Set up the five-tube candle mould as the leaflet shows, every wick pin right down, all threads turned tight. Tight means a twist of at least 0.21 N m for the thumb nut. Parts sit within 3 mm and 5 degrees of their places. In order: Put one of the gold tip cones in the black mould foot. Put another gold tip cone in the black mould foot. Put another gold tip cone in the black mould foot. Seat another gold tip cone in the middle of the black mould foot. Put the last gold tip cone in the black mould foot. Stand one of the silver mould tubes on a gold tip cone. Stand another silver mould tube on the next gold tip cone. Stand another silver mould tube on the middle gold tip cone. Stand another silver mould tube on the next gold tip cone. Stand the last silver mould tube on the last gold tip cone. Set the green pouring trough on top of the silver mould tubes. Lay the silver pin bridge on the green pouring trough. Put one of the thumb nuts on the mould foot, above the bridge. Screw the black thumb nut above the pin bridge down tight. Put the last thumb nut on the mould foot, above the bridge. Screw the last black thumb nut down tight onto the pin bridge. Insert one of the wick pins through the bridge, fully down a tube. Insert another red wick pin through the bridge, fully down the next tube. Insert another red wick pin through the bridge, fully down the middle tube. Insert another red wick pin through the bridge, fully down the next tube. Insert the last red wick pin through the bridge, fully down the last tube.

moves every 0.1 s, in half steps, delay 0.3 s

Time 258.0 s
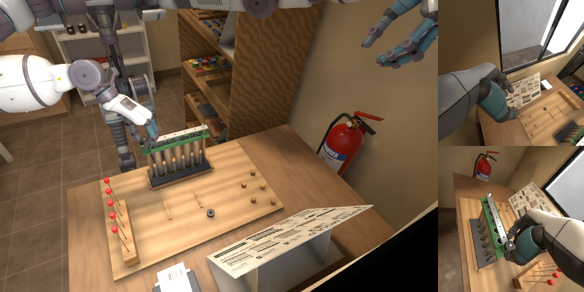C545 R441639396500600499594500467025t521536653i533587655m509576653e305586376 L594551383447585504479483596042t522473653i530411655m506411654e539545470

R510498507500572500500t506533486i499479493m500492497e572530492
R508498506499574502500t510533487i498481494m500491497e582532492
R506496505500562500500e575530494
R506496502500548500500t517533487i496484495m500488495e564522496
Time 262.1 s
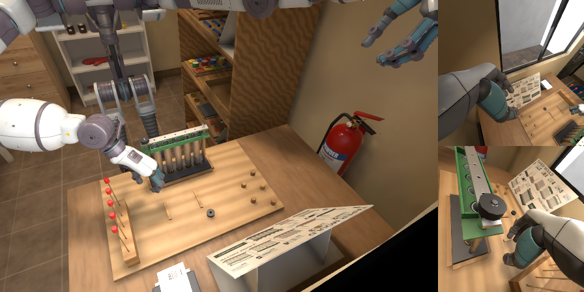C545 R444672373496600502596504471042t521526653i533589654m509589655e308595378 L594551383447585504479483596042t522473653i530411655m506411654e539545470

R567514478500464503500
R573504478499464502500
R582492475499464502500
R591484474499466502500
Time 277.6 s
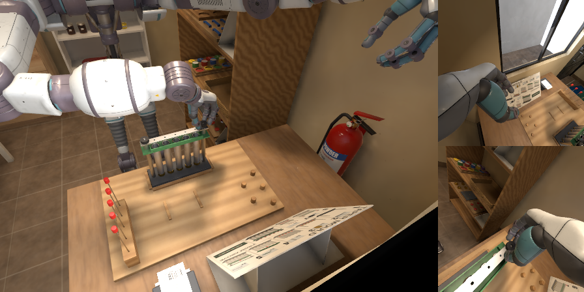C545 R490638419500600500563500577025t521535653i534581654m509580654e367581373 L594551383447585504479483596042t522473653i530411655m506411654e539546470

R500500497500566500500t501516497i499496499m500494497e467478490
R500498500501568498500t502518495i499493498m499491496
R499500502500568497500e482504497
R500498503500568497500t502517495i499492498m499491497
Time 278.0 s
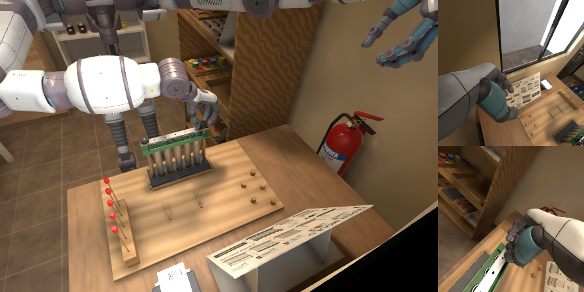C545 R490638419499600500581501558024t521535653i534579654m509579655e363578371 L594551383447585504479483596042t522473653i530411655m506411654e539546470

R502498501498570499500t502516496
R502498501498576499500
R502498501498584499500
R502498501498592499500e554530519
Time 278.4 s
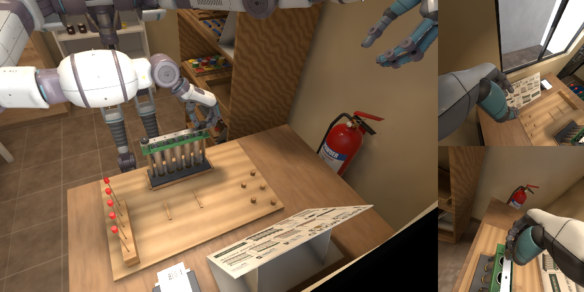C545 R490638419499600501599501512019t521538653i534578654m508578654e359578371 L594551383447585504479482596042t522473653i530411655m506411654e539546470

R502498501498602499500
R502496501498598499500e588528533
R502496501497574500500
R502496501496546502500
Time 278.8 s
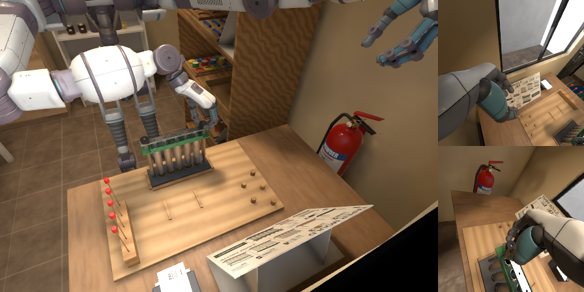C545 R490638419500600501589501454019t522538653i534577654m508578654e366584373 L594551383447585504479483596042t522473653i530411655m506411654e539546470

hold
R499496502497506500500
hold
hold
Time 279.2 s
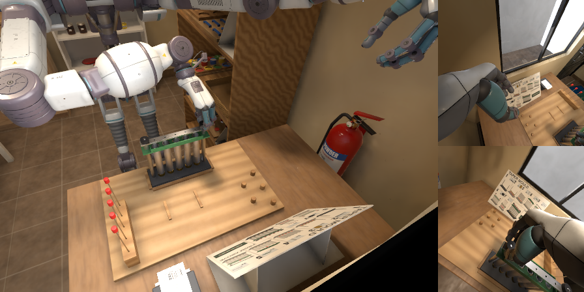C545 R490638419500600501552501415019t522538653i534577654m508577654e379590379 L594551383447585504479483596042t522473653i530411655m506411654e539546470

R500498500500498500500t500510498i499496499m500495498
R500498500500494500500t500502500i500499500m500499500
R500498500500484500500t500499500i500501500m500501500
R500498500499468502500
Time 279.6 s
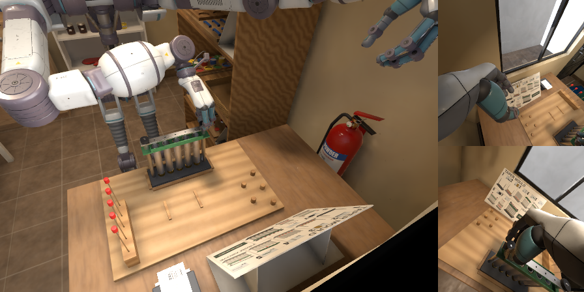C545 R490638419500600500550500413019t522538653i534577654m508578655e380590379 L594551383447585504479483596042t522473653i530411655m506411654e539546470

R500500500499436502500i500501500m500501500e441470475
R500500500502406501500t500499500i500501500m500501500
R498498499503400500500t500496500i500504500m500504500e418464470
R497502498503406500500t499495499i500505500m501506499
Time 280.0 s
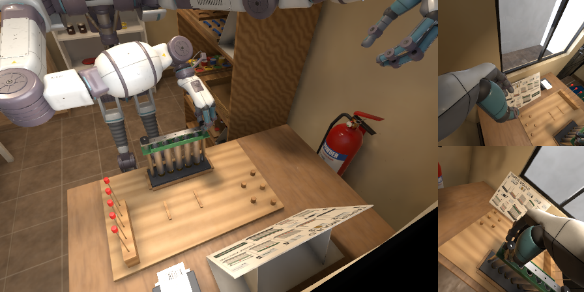C545 R490638419500600500560500420022t522536654i534579655m508579655e377589378 L594551383447585504479483596042t522473653i530411655m506411654e539546470

R500502497503414500500e455452480
R501498498504424498500t500498500m501502500e473446487
R500498497504432498500i500501500
R497502500504434501500
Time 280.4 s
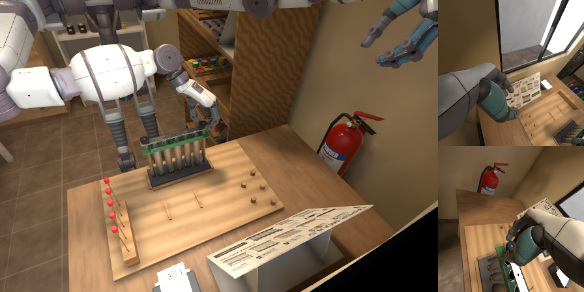C545 R490638419498600499597501476029t522533653i534582654m508583655e363581372 L594551383447585504479482596042t522473653i530411655m506411654e539546470

R498500499503434500500
R502498497503434500500
R503502500502434501500t500501500m500499500
R502502501502440501500t500504500i500496500m500496500e533544513
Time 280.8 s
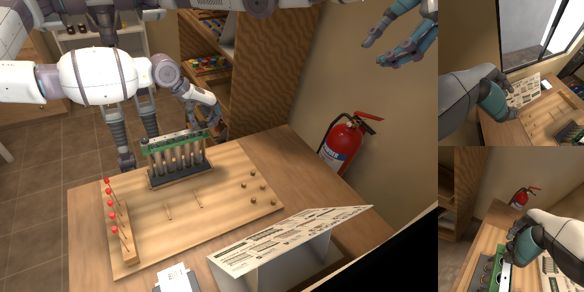C545 R490638419499600499596501528033t521531653i534584655m509585655e360573370 L594551383447585504479482596042t522473653i530411655m506411654e539546470

R499500502503452502500t500505500i500495500m500495500
R499502502503470502500t500505500i500495500m500495500
R500498500500490503500t500504500i500495500m500495500
R500500500499508502500t500502499i500500499m500499499
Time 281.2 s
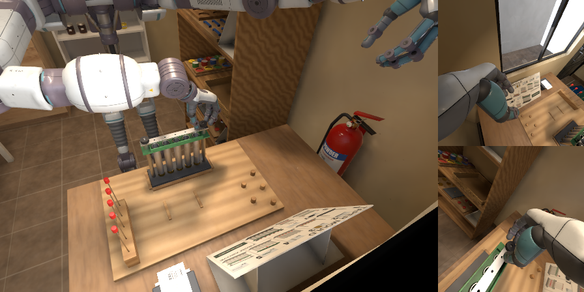C545 R490638419501600499573500568031t522532653i534584655m509584655e365577372 L594551383447585504479483596042t522473653i530411655m506411654e539546470

R499500502500522500500t500508498i499497499m500497498
R500500500500540500500t501515496i499495498m499494497
R500500500500556500500t502517495i499494498m499492497
R500498503501566498500t503517495i499493498m499491497
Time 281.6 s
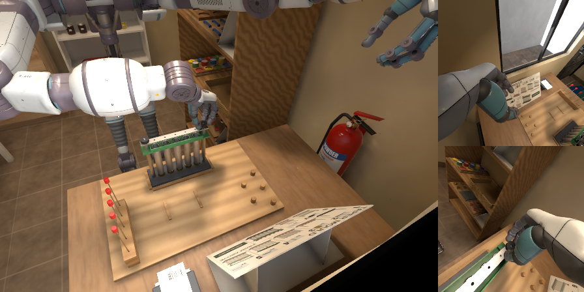C545 R490638419500600500565500576023t522535654i534578654m509579655e367580373 L594551383447585504479483596042t522473653i530411655m506411654e539546470

R500498503500568497500e474490495
R500498503498568499500
R502498501498568499500
R502498501498570499500
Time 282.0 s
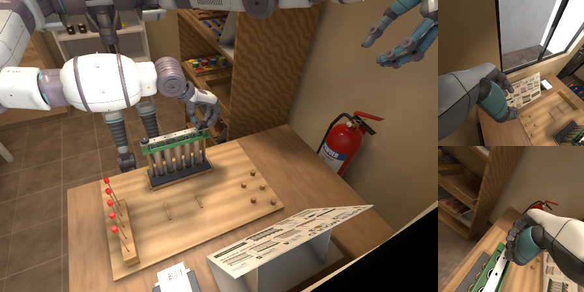C545 R490638419499600500589500547019t521538653i533577653m508578654e362576371 L594551383447585504479483596042t522473653i530411655m506411654e539546470

R502498501500578497500
R502498501500584497500e536530512
R502496501498592499500
R502496501497602500500e582530528
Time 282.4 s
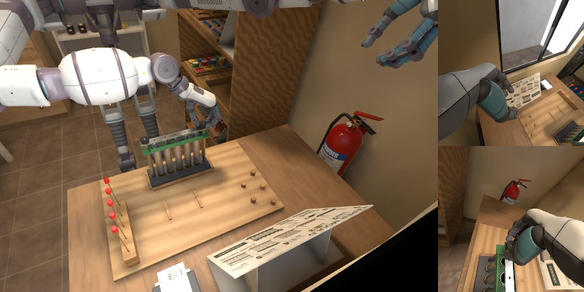C545 R490638419499600500600501498019t522538653i534577654m508578654e360578371 L594551383447585504479483596042t522473653i530411655m506411654e539545470

R503496502497596500500
R502496501497570500500
R502496501496542502500t501509498i499496499m500496499e547508518
R500496500498516503500t501501500i500499500m500499500
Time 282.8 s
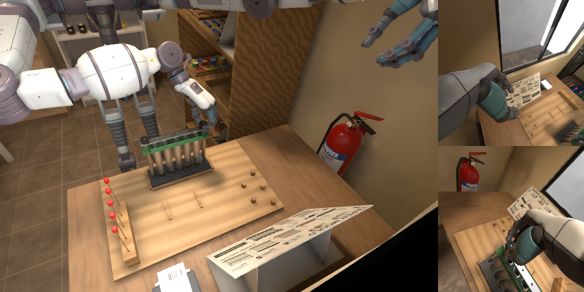C545 R490638419500600502577501436019t522538653i534577654m508578654e370585375 L594551383447585504479482596042t522473653i530411655m506411654e539545470

R500496500498496503500t501500500i500501500m500501500
R500498500499480502500t501500500i500501500
R500498500499454502500t500500499i500501500m500501500
R500500500500420500500t500499500i500502500e430470469
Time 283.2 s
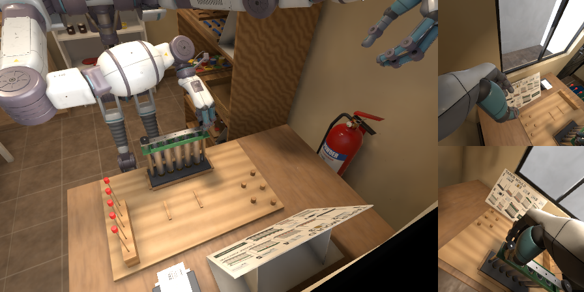C545 R490638419501600500551500414020t521537653i533577654m508578654e380588379 L594551383447585504479483596042t522473653i530411655m506411654e539545470

R497500500500402500500t500497500i500504500m500504500
R497500498502402501500t500497500m500504499
R497500498503408500500m500502500e442464481
R500500497503418500500i500502500m500501500e462444484
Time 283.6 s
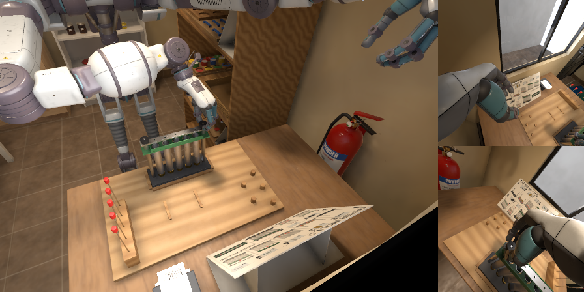C545 R491638419499600499576500435024t522535653i534579654m508580655e372584375 L594551383447585504479483596042t522473653i530411655m506411654e539545470

R498500499503428500500m501501500
R501500498504432501500t499499500i500502500
R501502498504434501500
R500500497503434500500
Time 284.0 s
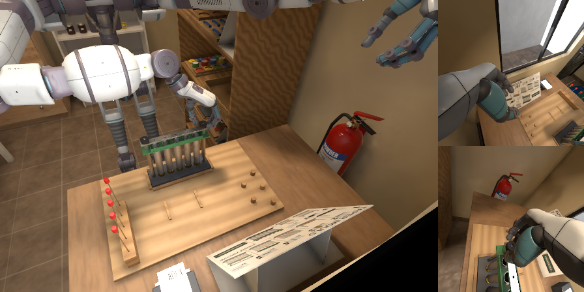C545 R490638419499600498600501497030t522533653i534582654m508583654e361575371 L594551383447585504479483596042t522473653i530411655m506411654e539546470

R498500499503434500500
R500500500503436502500t500501500m500499500e526560515
R500500503503444502500t500504500i500497500m500496500
R500502503502458501500
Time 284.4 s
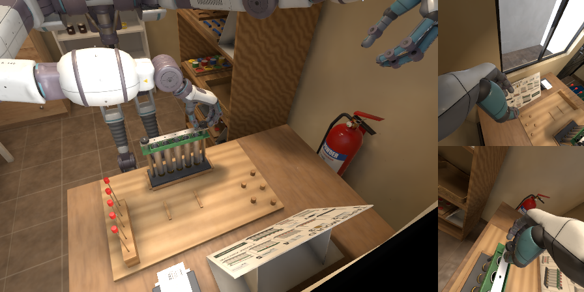C545 R490638419500600499590501544032t521532653i534584654m509584654e362571370 L594551383447585504479483596042t522473653i530411655m506411654e539546470

R500500500502478501500t500504500i500497500m500496500
R500502500500496503500t500498500i500497500m500496500
R500500500499514502500i500497500m500496500
R500500500500530500500i500496500m500501500
